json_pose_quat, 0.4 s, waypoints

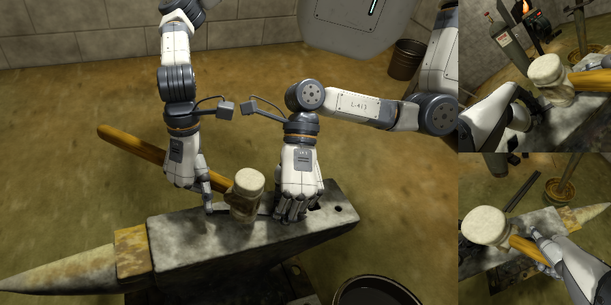R 480 -107 15, -41 34 -85, 90 0 -44, 0, tips 65 97 78, 21 32 76, 5 29 63, -12 29 56, -27 33 62. L 471 36 16, 18 -5 -98, -84 -53 -13, 6, tips 15 -35 124, 23 -56 125, 6 -57 125, -10 -40 63, -21 -40 57. Camera 850 93 539, -64 -29 -71, -47 88 6
{"right": {"position": [0.480, -0.107, 0.015], "rotation": [0.275, -0.706, -0.651, 0.039], "gripper": 0.000, "thumb": [0.065, 0.097, 0.078], "index": [0.021, 0.032, 0.076], "middle": [0.005, 0.029, 0.063], "ring": [-0.012, 0.029, 0.056], "little": [-0.027, 0.033, 0.062]}, "left": {"position": [0.471, 0.036, 0.016], "rotation": [0.024, -0.869, 0.486, -0.092], "gripper": 0.006, "thumb": [0.015, -0.035, 0.124], "index": [0.023, -0.056, 0.125], "middle": [0.006, -0.057, 0.125], "ring": [-0.010, -0.040, 0.063], "little": [-0.021, -0.040, 0.057]}}

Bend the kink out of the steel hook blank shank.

{"right": {"position": [0.493, -0.139, 0.091], "rotation": [0.280, -0.701, -0.655, 0.032], "thumb": [0.064, 0.096, 0.079], "index": [0.022, 0.031, 0.066], "middle": [0.006, 0.033, 0.057], "ring": [-0.012, 0.032, 0.051], "little": [-0.027, 0.034, 0.059]}, "left": {"position": [0.472, 0.037, 0.014], "rotation": [0.026, -0.869, 0.486, -0.092], "gripper": 0.000, "thumb": [0.016, -0.044, 0.122], "index": [0.023, -0.054, 0.124], "middle": [0.006, -0.053, 0.124], "ring": [-0.010, -0.041, 0.059], "little": [-0.021, -0.040, 0.053]}}
